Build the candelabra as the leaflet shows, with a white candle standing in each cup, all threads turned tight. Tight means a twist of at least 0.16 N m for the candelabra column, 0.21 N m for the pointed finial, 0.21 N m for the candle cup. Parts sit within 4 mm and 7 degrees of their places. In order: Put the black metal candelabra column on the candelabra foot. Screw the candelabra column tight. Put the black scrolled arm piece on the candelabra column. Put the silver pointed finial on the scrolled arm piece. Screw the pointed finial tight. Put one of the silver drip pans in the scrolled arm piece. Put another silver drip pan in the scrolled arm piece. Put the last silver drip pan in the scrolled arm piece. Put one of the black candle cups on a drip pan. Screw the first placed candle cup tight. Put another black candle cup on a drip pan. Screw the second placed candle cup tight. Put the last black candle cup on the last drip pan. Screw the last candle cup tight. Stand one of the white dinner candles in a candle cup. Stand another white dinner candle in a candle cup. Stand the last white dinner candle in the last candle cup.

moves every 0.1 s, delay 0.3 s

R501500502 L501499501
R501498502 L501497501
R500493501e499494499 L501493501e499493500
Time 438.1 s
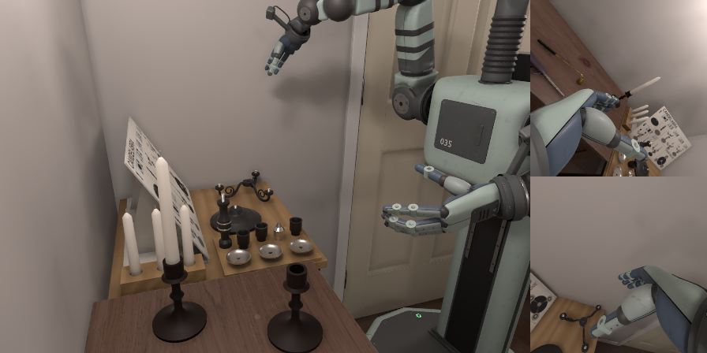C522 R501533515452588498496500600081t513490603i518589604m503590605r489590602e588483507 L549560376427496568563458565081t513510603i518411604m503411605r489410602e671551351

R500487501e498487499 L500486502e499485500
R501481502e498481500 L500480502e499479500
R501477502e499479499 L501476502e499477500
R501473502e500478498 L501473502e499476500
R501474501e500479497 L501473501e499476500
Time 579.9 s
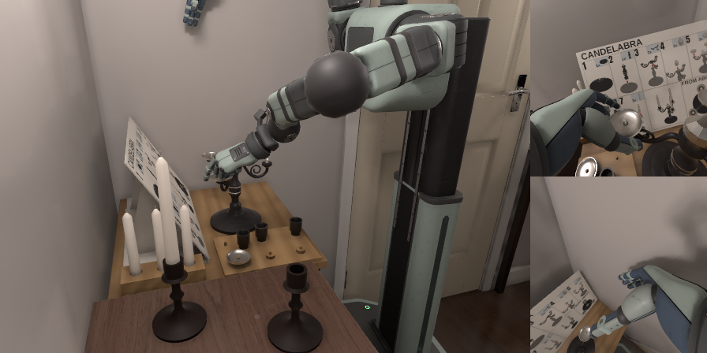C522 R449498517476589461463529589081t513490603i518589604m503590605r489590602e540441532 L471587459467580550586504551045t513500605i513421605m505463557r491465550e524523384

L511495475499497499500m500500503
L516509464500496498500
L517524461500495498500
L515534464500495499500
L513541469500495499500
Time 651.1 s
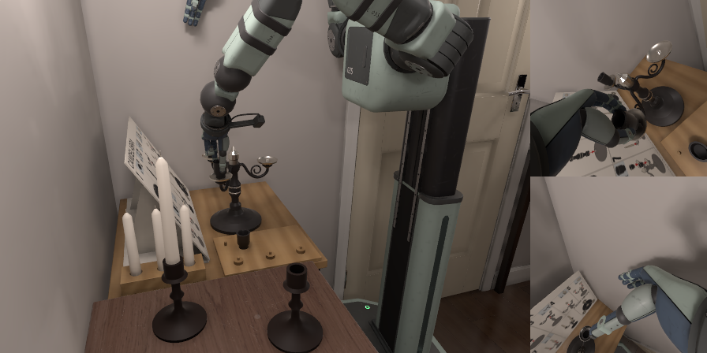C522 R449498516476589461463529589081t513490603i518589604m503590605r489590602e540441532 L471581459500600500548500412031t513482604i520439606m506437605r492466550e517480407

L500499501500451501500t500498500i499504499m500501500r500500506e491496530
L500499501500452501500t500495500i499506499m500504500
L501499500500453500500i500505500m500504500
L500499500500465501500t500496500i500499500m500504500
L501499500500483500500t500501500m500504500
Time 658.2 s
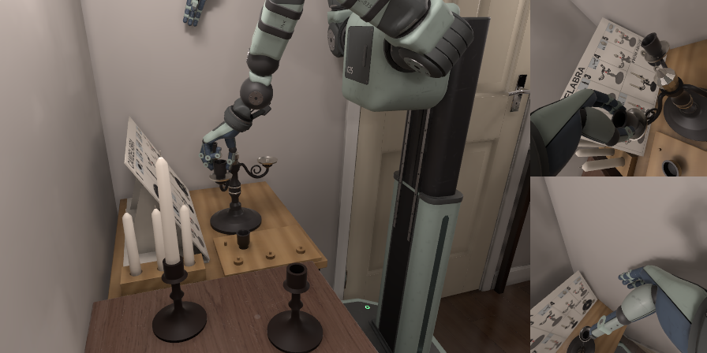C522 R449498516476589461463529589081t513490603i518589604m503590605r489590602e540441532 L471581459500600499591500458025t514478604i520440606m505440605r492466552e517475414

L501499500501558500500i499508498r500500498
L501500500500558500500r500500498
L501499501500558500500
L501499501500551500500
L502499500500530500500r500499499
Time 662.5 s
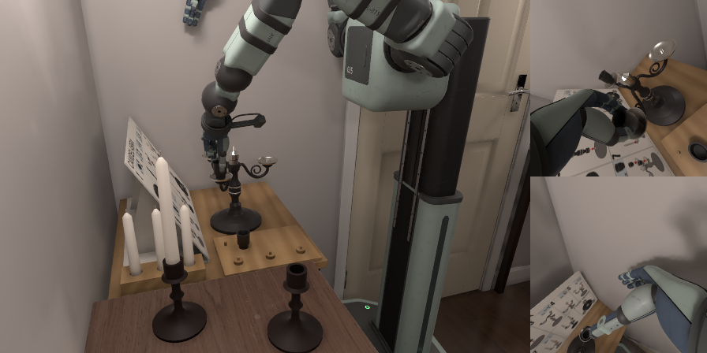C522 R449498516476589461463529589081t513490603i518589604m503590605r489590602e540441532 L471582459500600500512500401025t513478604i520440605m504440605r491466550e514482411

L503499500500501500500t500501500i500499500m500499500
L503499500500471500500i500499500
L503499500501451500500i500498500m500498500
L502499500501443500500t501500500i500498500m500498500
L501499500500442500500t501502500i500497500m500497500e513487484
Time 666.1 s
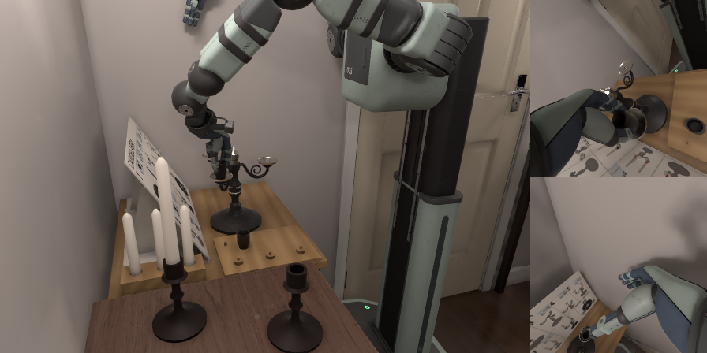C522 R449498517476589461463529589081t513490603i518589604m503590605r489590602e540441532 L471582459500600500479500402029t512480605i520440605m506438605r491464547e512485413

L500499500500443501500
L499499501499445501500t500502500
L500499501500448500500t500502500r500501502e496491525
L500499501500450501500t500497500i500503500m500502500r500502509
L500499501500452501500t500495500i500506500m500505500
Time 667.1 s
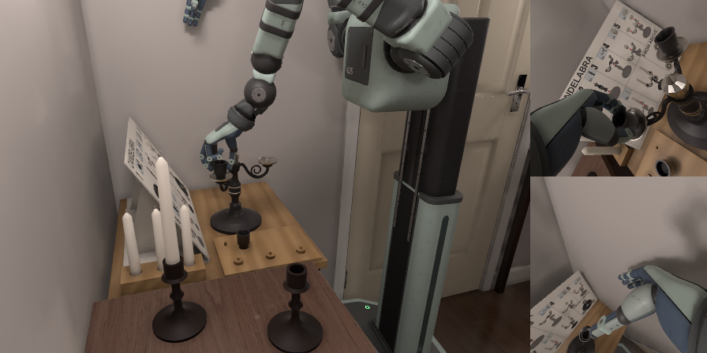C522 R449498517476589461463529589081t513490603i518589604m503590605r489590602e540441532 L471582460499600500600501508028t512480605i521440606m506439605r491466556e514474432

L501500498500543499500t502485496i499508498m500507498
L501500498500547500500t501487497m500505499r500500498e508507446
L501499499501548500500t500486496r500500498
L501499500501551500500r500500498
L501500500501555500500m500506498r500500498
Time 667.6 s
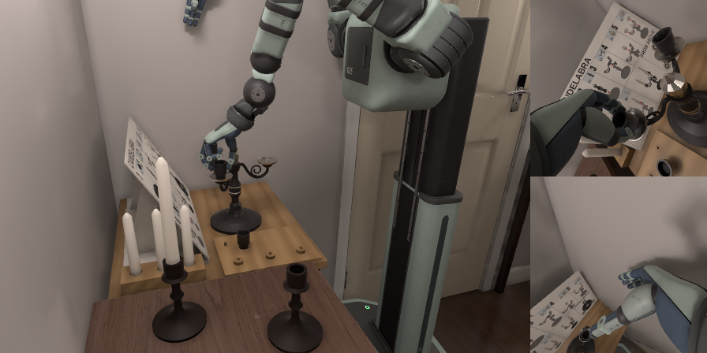C522 R449498517476589461463529589081t513490603i518589604m503590605r489590602e540441532 L471582459500600499596499474026t514479604i520440605m505440605r491466553e516475417

L501499500501559500500i500508498r500500498
L501499500500558500500
L501500501500557500500t499487496r500499498
L502499501500557500500t499488497i499507499m500505499
L502499500500542500500t500495499i499503500m500502500r500500499
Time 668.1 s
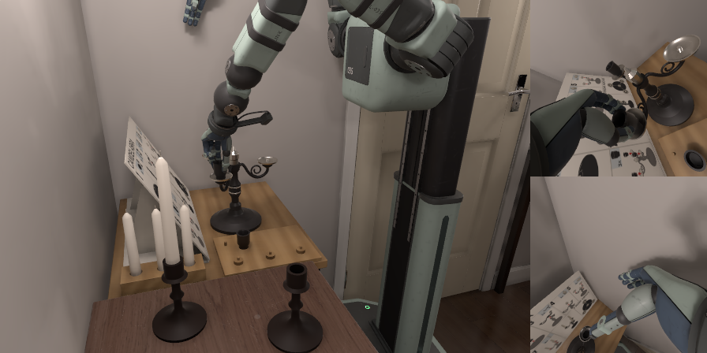C522 R449498516476589461463529589081t513490603i518589604m503590605r489590602e540441532 L471582459500600500534500406026t513478604i520440605m505440605r491466550e515481409

L502499500501519500500t501500500i500499500m500499500r500501501
L502499500501488500500
L503500500500461500500t500500499i500499500m500499500
L503499500500447500500t500500499i500498500m500499500
L502499500500443500500t500501500i500497500m500498500e515486478
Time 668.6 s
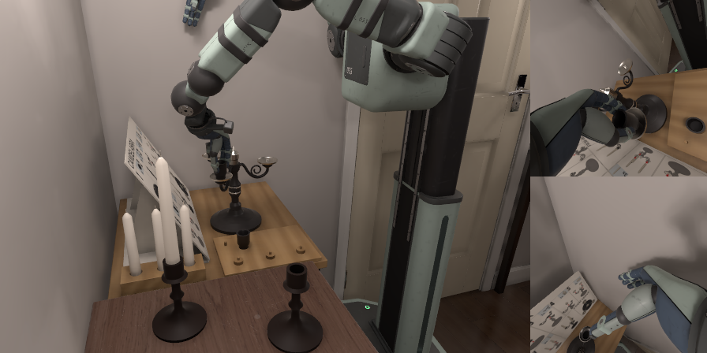C522 R448498517476589461463529589081t513490603i518589604m503590605r489590602e540441532 L471582459499600500469500405028t514480604i520440605m505439605r491466549e511486415

L501499500500442500500t500502501m500497500
L500499500500442500500
L500499501500445500500t500501500
L500499501500449501500
L500499501499452501500t499497500i500503500m500503500r500500506
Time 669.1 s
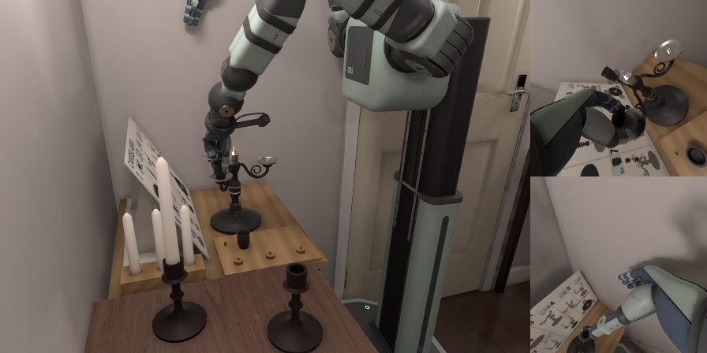C522 R449497516476589461463529589081t513490603i518589604m503590605r489590602e540441532 L471582459500600500551500414032t513482604i520437605m505436605r491466550e517480407

L500499501500453500500t499496500i500505500m500505500
L500499501500454501500i500505500e490502550
L500499500499468501500t500496500i499500500m501500500
L501499499499487500500t501498500i499502500m500501500
L501499498500512499500t502493498i499504499m500504499r500500498
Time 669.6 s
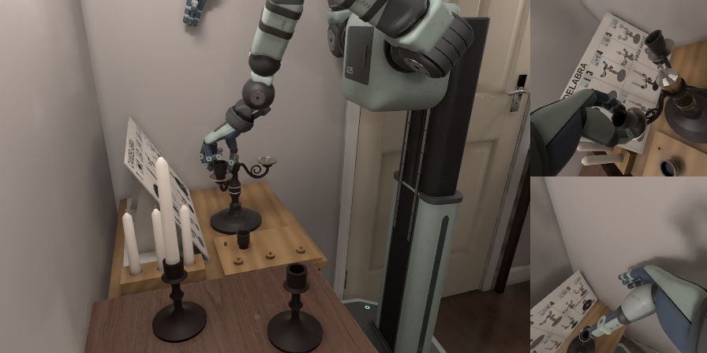C522 R449498517476589461463529589081t513490603i518589604m503590605r489590602e540441532 L471582459500600501600500496029t512480604i521439606m505439605r491466555e514475428

L501500498500532499500t502490498i499506499m499505499
L502500498500543500500r500500497
L502499499501547500500t500490498i499507499m500505499
L501499500501549500500t499489497i499508498r500500498
L501500500501552500500t499488497i499509498m500506498r500500498
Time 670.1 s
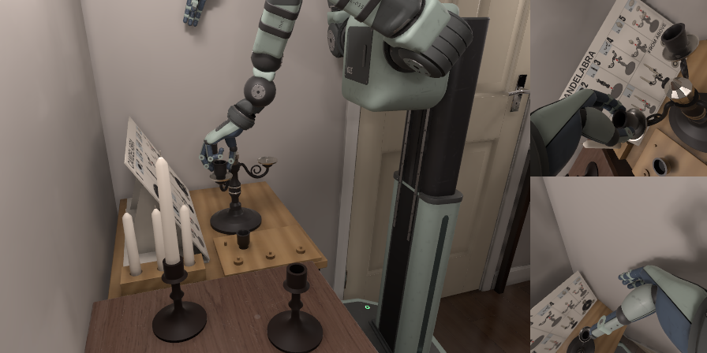C522 R449498517476589461463529588081t513490603i518589604m503590605r489590602e540441532 L471582459501600499600499494027t513479604i520440605m505440605r491466554e514475425

L501500500501556500500t499487496r500500498
L501499500500558500500r500500498
L501499500500558500500t499488497r500499498
L502499501500557500500t499487496r500499498
L502499501500555500500r500499498
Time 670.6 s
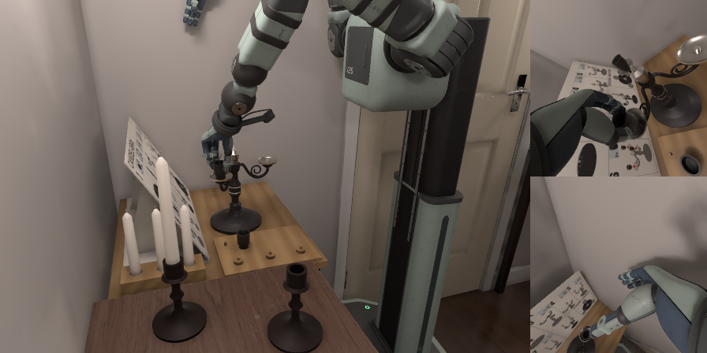C522 R449498517476589461463529589081t513490603i518589604m503590605r489590602e540441532 L471582459500600500549500413025t513478604i520440605m504441605r491466551e516480408

L502499500500537500500r500499498
Lt499488497i500507499m501505499
L503499500500503500500t499491498i500506499m501503499r500499499
hold
Li499505499
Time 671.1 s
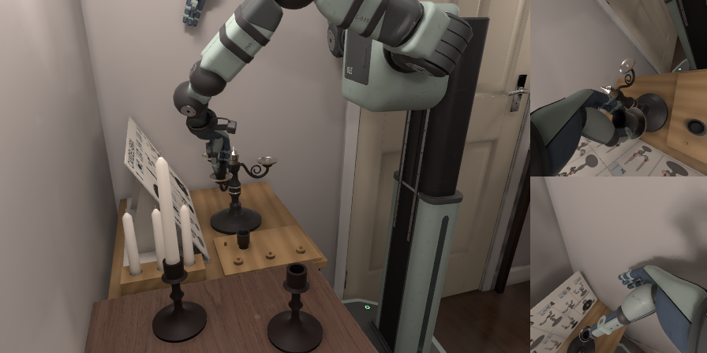C522 R448498517476589461463529589081t513490603i518589604m503590605r489590602e540441532 L471582459499600500467499405025t513479604i520441605m504441605r491464547e510487417

Lt500492498i499504499
Lt500497500i500502500m500501500
L502499500501498500500t501500500i500499500m500499500
L501499500501479500500t501500500
L501500501500457500500t501500500i500499500m500499500e513489475
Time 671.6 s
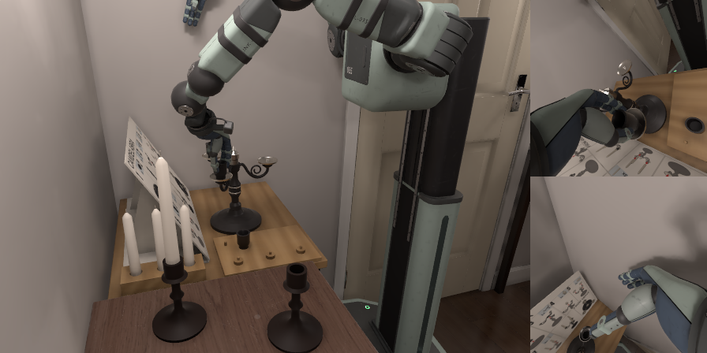C522 R449498517476589461463529589081t513490603i518589604m503590605r489590602e540441532 L471582459499600500467500406027t511480604i520441606m505440605r491464547e510487417

L502499501500445500500t500501500i500499500m500499500
L502499500500443500500t500502500i500497500m500497500
L501499500500443500500t500503500i500497500m500497500
L500499500500443501500
L499499501499446501500t500501500i500499500
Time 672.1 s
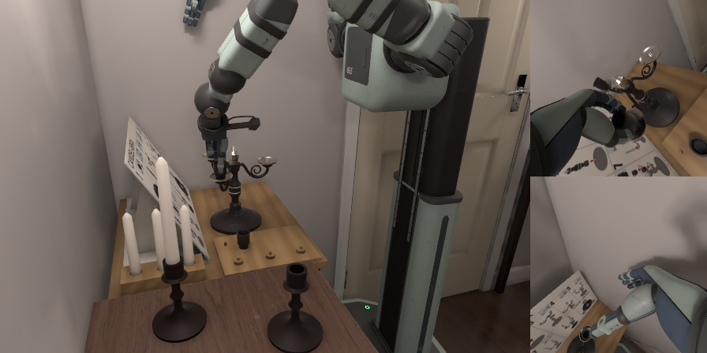C522 R449498516476589461463529589081t513490603i518589604m503590605r489590602e540441532 L471582459500600500537500407031t511482604i520439606m505437605r491464547e516481407

L500499501499449500500t501501500i500499500r500501502e493493526
L500499501500451500500t501495500i499505500m500503500r500503509
L500499500500452501500i499506500m500505500
L500499500500456501500t501495500i500506500m500505500
L500499500499472501500t501496500i500500499m500505500
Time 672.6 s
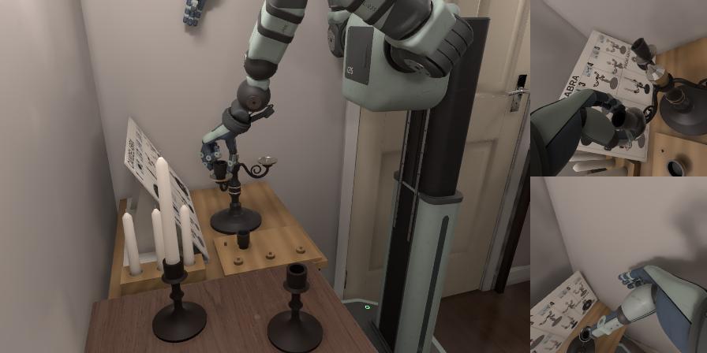C522 R449498517476589461463529589081t513490603i518589604m503590605r489590602e540441532 L471582459500600500597500475034t512483604i520437606m505436605r491465550e515476416

Lt501494499i499505499m500503499
Lt502480494i498511497m500508497r500500498
Lt503475491i498514496m500511495
Lm500510496r501500497
L501499499t503474490i498515496m499511496
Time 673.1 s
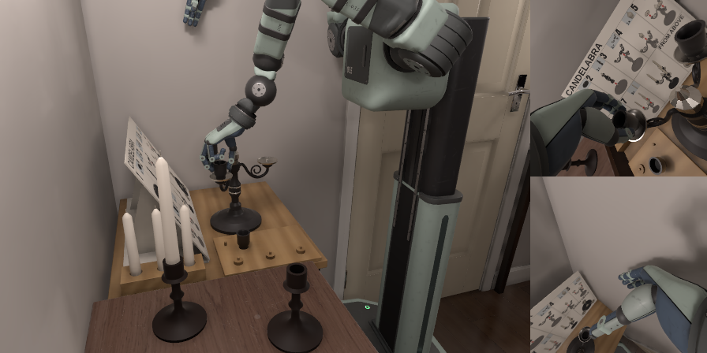C522 R449498517476589461463529589081t513490603i518589604m503590605r489590602e540441532 L471582460499600500599501516026t512479604i520441605m505440605r491467555e513476431

L501499499500502500500t504469487i498517495m499514495r500500498
L501499499500510500500t504468485i498518494r500500498
L501498499500520500500t503475490i498514496m500511496r500500498e504500473
L501498499500525500500t502478492i498513497m500510497r500500498
L501499499500526500500r500500498
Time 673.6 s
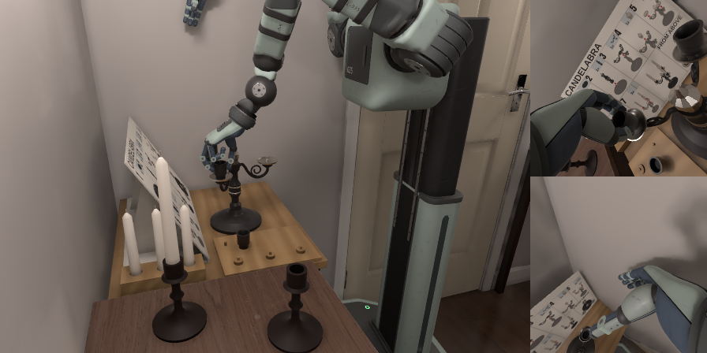C522 R449498517476589461463529589081t513490603i518589604m503590605r489590602e540441532 L471582460500600500599500511024t513477604i521441605m504441605r492467552e513476429

L501499499500526500500t502476491i498514496m500510496r500499498
L501499500500527500500t502473489i497516495m500512495r500499498
L501499500501527500500t502470487i497518494m500514494
L501499500501527499500t503469486i497519494r500499499
L501499500500526500500t501475490i498515495m501511496
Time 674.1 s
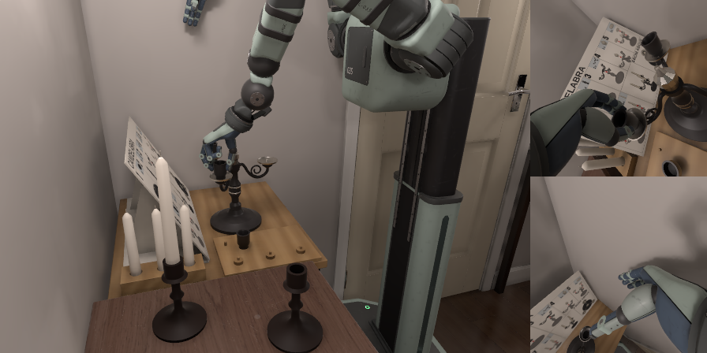C522 R449498517476589461463529589081t513490603i518589604m503590605r489590602e540441532 L471582459499600499594500466024t513478604i521441605m504441605r492466548e516477414

L501499500500526500500t501478492i498513496m501509497r500499499
L501499500500526500500r500499499
L502499500500526500500
L502499500500526500500
L501499500500526500500
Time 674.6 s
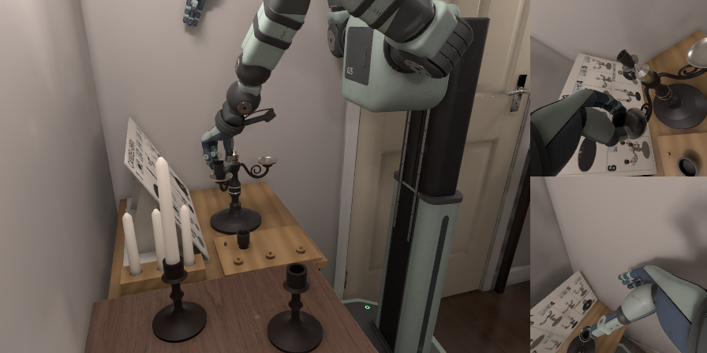C522 R449498517476589461463529589081t513490603i518589604m503590605r489590602e540441532 L471582459500600500568500427024t513478604i520441605m505441605r492464547e518479406

L501499500500526500500
L502499500500526500500
L502499501500526500500
L501499501500526500500
L502499501500526500500t500475490i498515496m500511496
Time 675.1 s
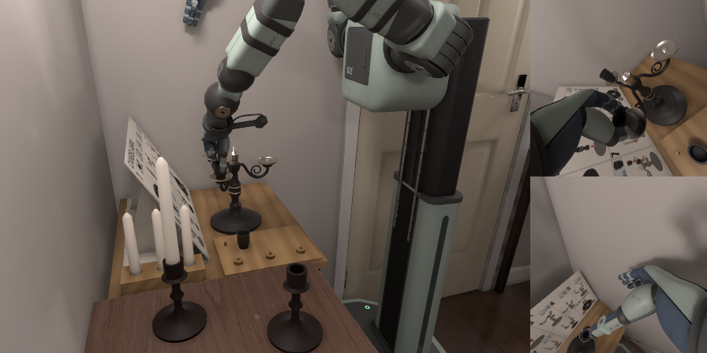C522 R449498517476589461463529589081t513490603i518589604m503590605r489590602e540441532 L471582459500600500527500404024t513478604i520441605m505441605r492464547e516482407

L502499501500525500500t500471488i498517495m500513495
L502498501500519500500t501469486i498519494m500514494
L502499501499513500500
L503499500499510500500t500469486
L502499500500497500500
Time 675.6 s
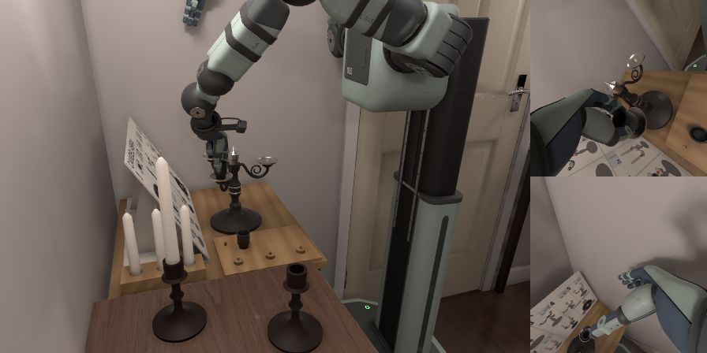C522 R449498517476589461463529589081t513490603i518589604m503590605r489590602e540441532 L471582459499600500484500401024t514478604i520441605m505441605r492464547e512486412

hold
hold
hold
hold
L501499501500502500500t500467485m500515495
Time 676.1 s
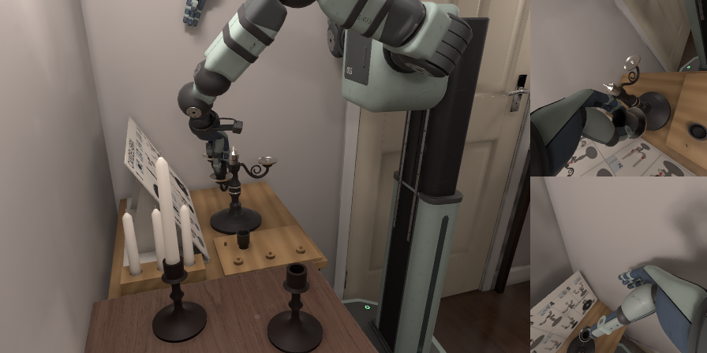C522 R449498517476589461463529589081t513490603i518589604m503590605r489590602e540441532 L471582459499600500483500401024t514478604i520441605m505441604r492464547e512486413

L501498501500504500500t500466484i497520494m500515494
L502499501500507500500t500465483i497520493
L502499501500508500500
L502499501500509500500
L502499501500509501500
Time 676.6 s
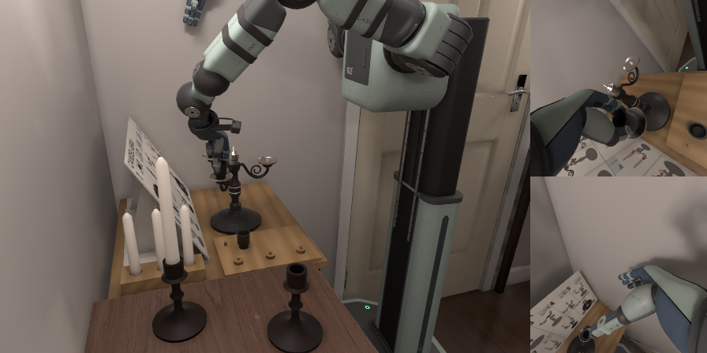C522 R449498517476589461463529589081t513490603i518589604m503590605r489590602e540441532 L471582459500600500478500402024t514478604i519441605m504442605r492464547e511486414

L502499501500507501500
L502499501500505500500
L502499501500504500500t498465483
L502499501500504500500
L501499500500499500500
